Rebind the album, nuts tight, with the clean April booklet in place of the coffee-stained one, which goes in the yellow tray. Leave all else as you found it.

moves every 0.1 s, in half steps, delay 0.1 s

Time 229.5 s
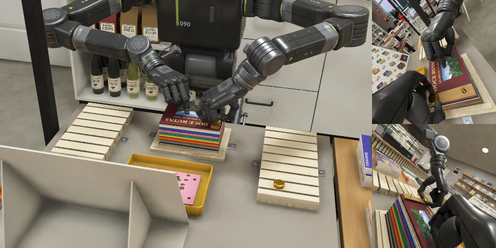C533 R505662519533583455549444434000t521544580i517549625m506543574r490540566l477539560e404634588 L524663504500600500600500507009t523470607i517436609m506455562r490457555l478458551e612611546

L501498489500488500500t497488494i503515491
Ri505478489 L501496489500464500500t501500500i500500501e512476511
Ri505477488 L502496487499460502500t501501500i500499500
L503496486499474502500t501502500i500498500
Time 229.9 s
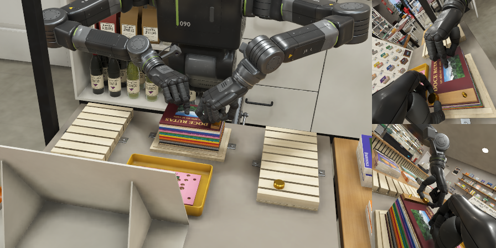C533 R505662519533583454549444434000t521544580i517549625m506543574r490540566l477539560e404634588 L524663504501600500598499521010t523470607i518437609m506455562r490457555l478458551e613609547

L503496486499474502500t500502500i499497500e507478508
L502498492500452500500t499503500i499498500e504464509
L499498497500432500500t496507500i499494499m500501504r500502504l501502503e503456511
L498500499499444502500t495507500i500495499m500502507l500501503
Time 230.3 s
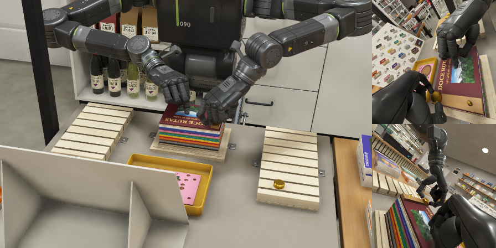C533 R505662519533583455549444434000t521544580i517548624m506543574r490540566l477539560e404634588 L525663503500600500589500545015t523474607i517433609m506455563r490457556l478458551e614604549

L498498499499472502500t495503499i500497499m500501508r500502507l501502506
L498500499500492500500t497499499i500500499m500500506r500500504l500501503
Lt498497499m500500505r500500504
Lt499498500l500500502
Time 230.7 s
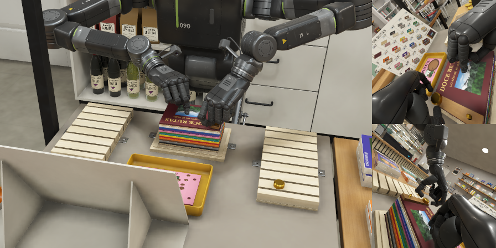C533 R505662519533583455549444434000t521544580i517548624m506543574r490540566l477539560e404634588 L525662503500600500579501562020t518478606i517429608m506456572r490459562l478460556e614600550

L500502500r500500502
L497504505r500500502
L497506510503502499500t500497500i500504500r500501502l501501502
Lt500496500i500505500
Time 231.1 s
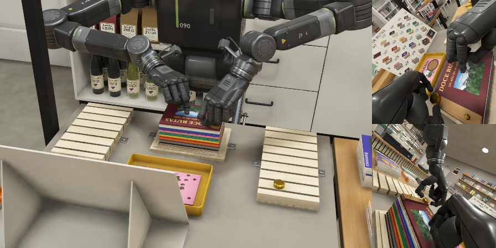C533 R505662519533583455549444434000t521544580i517548624m506543574r490540566l477539560e404634588 L525663503500600500579500562018t517477606i517429608m506457574r490459565l478460558e614600550

Ri505477488 Lt500496500l501500501
Li500505500
Ri505478489 Lt500498500i500501500
Lt500501499i500501499
Lt501491496i502511495m500500498r500500498l500500499
Lt502481491i504520489m500500497r500500497l500500497
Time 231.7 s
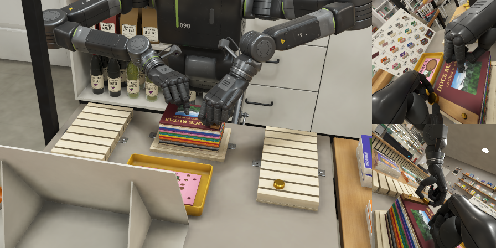C533 R505662519533583455549444434000t521544580i517547624m506543574r490540566l477539560e404634588 L524663504500600501579500561012t517473606i517434608m506457574r490460566l479461559e614601549

Ri504479489 Lt503476488i505523485m500500497
Lm500500497r500500497l501499497
Lt503476487i505525484m500500497r500500497
Lm500500497l501499498
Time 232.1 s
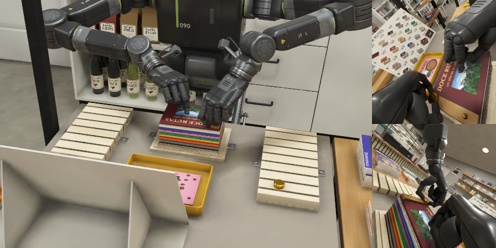C533 R505662519533583455549444434000t521544580i517547624m506543574r490540566l477539560e404634588 L525663504500600501579500561009t518470606i518435608m506457570r490460562l479460556e614601549

L498502499m500500497r500500497l500500498
Lm500500497l500500498
hold
Lm500500497r500499498l500499498
L499502497500516500500
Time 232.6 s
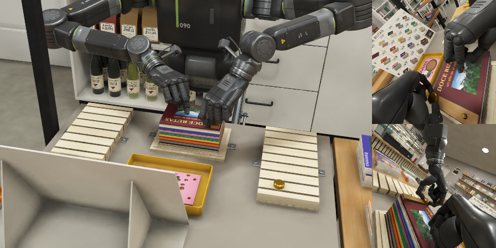C533 R505662519533583455549444434000t521544580i517547624m506543574r490540566l477539560e404634588 L524663504500600500579500561009t517470606i518435608m506457566r490460559l479460553e614601550

L499502497500540500500
L497502496500556500500m500499499r500499498l500499499
L497502496500562500500
L496502498500564500500
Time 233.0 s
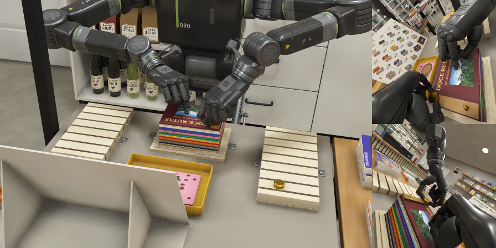C533 R505662519533583455549444434000t521544580i517547624m506543574r490540566l477539560e404634588 L525663504500600500591500542009t521470606i517436608m506456563r490459557l478459551e615604549

Ri504479490 L496504500500566500500t497476486i506525482m500499500r500498499
L497504501500566500500e467526476
L498504499500566500500
Ri504480490 L498502495500548500500
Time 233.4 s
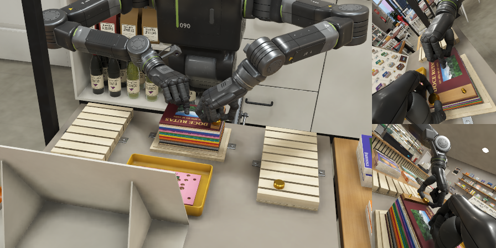C533 R505662519533583455549444434000t521544580i517548624m506543574r490540566l477539560e404634588 L524663505500600500600500500009t524469606i518436608m506455563r490457556l478458551e611610545

hold
Lt494478487
hold
hold
L500500491498476499500t497485492i503517490
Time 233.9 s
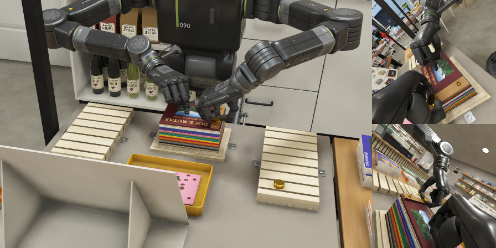C533 R505662519533583454549444434000t521544580i517548625m506543574r490540566l477539560e404634588 L524663505500600500598500479007t525468606i518438608m506455563r490457556l478458551e607612543

L500500491498458499500t499497498i501505498
L502500492500464500500t500501500i498499500e520482513
L502500492500478500500t500502500i495498500
L502500492501462498500t500502500i498497500
